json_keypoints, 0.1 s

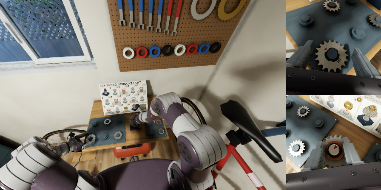R 486 -9 124, 50 48 -72, 70 -72 1, 42. L 409 347 36, 56 -59 -58, -73 -69 -1, 88. Base. Camera 22 -10 848, 69 -10 -71, -15 -99 0
{"right": {"points": [425.2, -66.6, 210.1, 463.9, 13.7, 123.9, 507.3, -31.1, 124.3]}, "left": {"points": [341.6, 417.6, 104.9, 369.8, 309.6, 35.3, 448.3, 383.5, 36.0]}, "base": [0.0, 0.0, 0.000]}

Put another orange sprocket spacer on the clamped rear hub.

{"right": {"points": [425.0, -66.4, 204.0, 465.8, 11.8, 117.8, 505.2, -28.8, 118.2]}, "left": {"points": [342.3, 416.7, 101.0, 370.5, 308.8, 31.4, 449.0, 382.7, 32.0]}}
